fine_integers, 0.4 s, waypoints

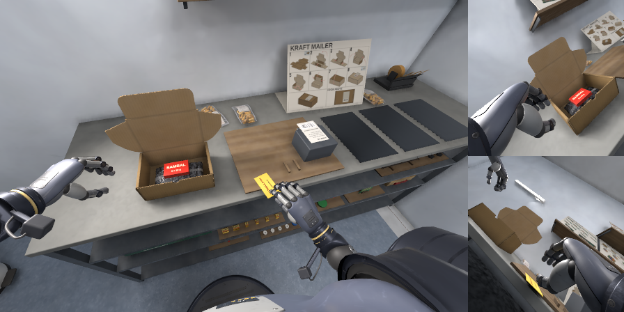R 350 -222 875, 87 23 -44, 36 31 88, 29, tips 15 25 124, 21 68 125, 4 69 125, -12 69 122, -28 71 109. L 449 223 1001, 33 -30 -89, -86 31 -42, 29, tips 15 -24 124, 21 -68 126, 4 -69 125, -12 -70 122, -28 -72 109. Base. Head -16 50. Camera 124 -20 1396, 62 -17 -77, -27 -96 0
35043,-22217,87499,11367,18599,9860,2892,1527,2467,12395,2087,6850,12498,388,6869,12513,-1200,6903,12181,-2777,7146,10913,44949,22338,100130,-16570,24521,-6821,2906,1475,-2447,12424,2076,-6832,12567,396,-6875,12536,-1236,-6951,12199,-2763,-7181,10942,0,0,0,-2729,8746

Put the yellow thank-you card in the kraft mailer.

33561,-22300,84654,13196,16076,11317,2886,1528,2517,12413,2084,6815,12507,388,6831,12467,-1203,6897,12184,-2769,7131,10912,44970,22331,100143,-16567,24519,-6821,2899,1480,-2424,12426,2127,-6798,12550,394,-6871,12540,-1237,-7025,12194,-2787,-7253,10961,-6,-3,4,-2711,8755
